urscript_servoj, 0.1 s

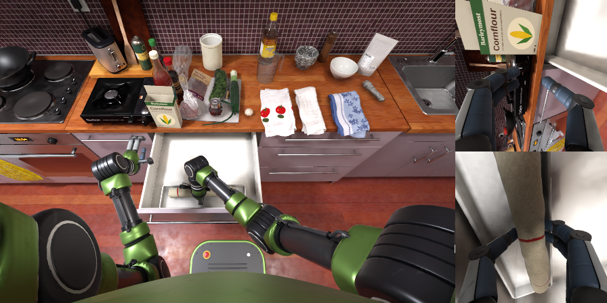R joints -45 17 64 20 -100 47, 401 119 764, 22 -1 -98, 98 -4 22, 33, tips 0 -26 145, 12 23 147, -12 25 147. L joints 27 -10 119 11 -86 -25, 531 359 978, 91 0 -41, -41 0 -91, 36, tips 0 27 145, 12 -26 146, -12 -27 147. Torso joints 693. Base. Head 0 60. Camera 99 2 1682, 50 0 -87, 0 -100 0
servoj([-0.7824, 0.3023, 1.1115, 0.3508, -1.7407, 0.8251]) # right
rq_move(188) # right
set_thumb([0.000, -0.026, 0.145]) # right
set_index([0.012, 0.023, 0.147]) # right
set_middle([-0.012, 0.025, 0.147]) # right
servoj([0.4633, -0.1750, 2.0796, 0.1957, -1.4988, -0.4379]) # left
rq_move(181) # left
set_thumb([0.000, 0.027, 0.145]) # left
set_index([0.012, -0.026, 0.146]) # left
set_middle([-0.012, -0.027, 0.147]) # left
set_torso([0.693])
set_base([0.000, 0.000, 0.0000])
set_head([-0.0006, 1.0495])

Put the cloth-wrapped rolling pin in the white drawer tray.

servoj([-0.7891, 0.2956, 1.1003, 0.3584, -1.7257, 0.8255]) # right
rq_move(218) # right
set_thumb([0.000, -0.004, 0.137]) # right
set_index([0.012, 0.005, 0.141]) # right
set_middle([-0.012, 0.007, 0.141]) # right
rq_move(182) # left
set_base([0.000, 0.000, 0.0002])
set_head([0.0006, 1.0493])
